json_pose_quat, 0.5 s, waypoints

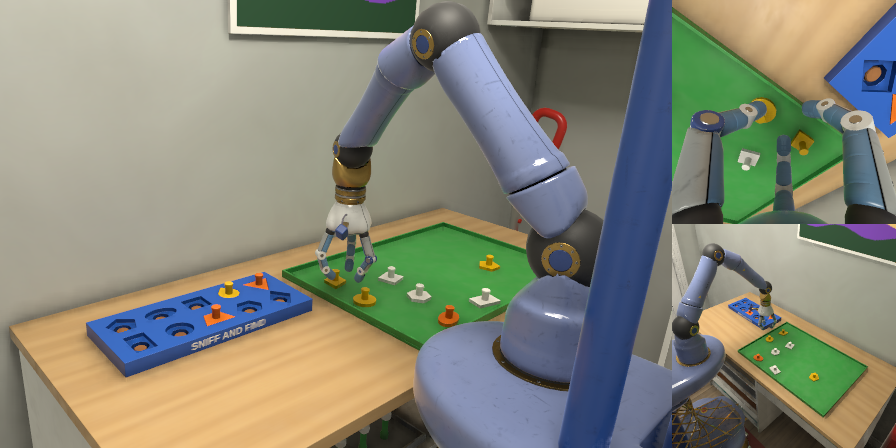R 514 -34 84, 0 -1 -100, 99 13 0, 46, tips 0 -30 146, 27 15 146, -27 15 146. Base. Camera -253 738 553, 68 -66 -32, -68 -73 5
{"arm": {"position": [0.514, -0.034, 0.084], "rotation": [0.003, 0.661, 0.750, -0.003], "gripper": 0.046, "thumb": [0.000, -0.030, 0.146], "index": [0.027, 0.015, 0.146], "middle": [-0.027, 0.015, 0.146]}, "base": [0.000, 0.000, 0.000]}

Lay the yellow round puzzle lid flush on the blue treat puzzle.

{"arm": {"position": [0.499, -0.077, 0.061], "rotation": [0.004, 0.610, 0.793, -0.006], "index": [0.026, 0.015, 0.146]}}
